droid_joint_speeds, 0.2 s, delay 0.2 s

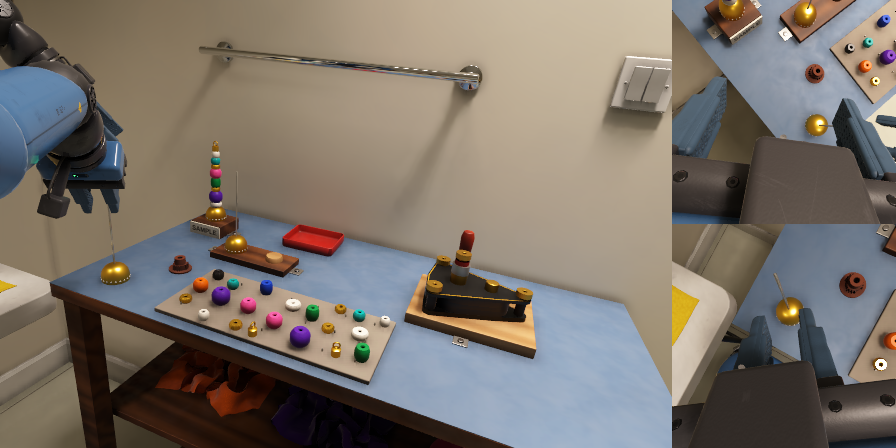R joints -41 -21 114 -1 -53 0, 358 22 162, 49 41 -77, 65 -76 0, 26. L joints 1 -11 119 28 -80 -43, 464 120 238, 45 -45 -77, -70 -71 0, 94. Torso joints 823. Camera -67 -547 399, 86 35 -36, 41 -91 10

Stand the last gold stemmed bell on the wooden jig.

[0.00, 0.18, -0.12, 0.00, -0.06, 0.00, 0.72, 0.01, 0.00, -0.01, 0.01, 0.00, -0.01, 0.00, 0.000]
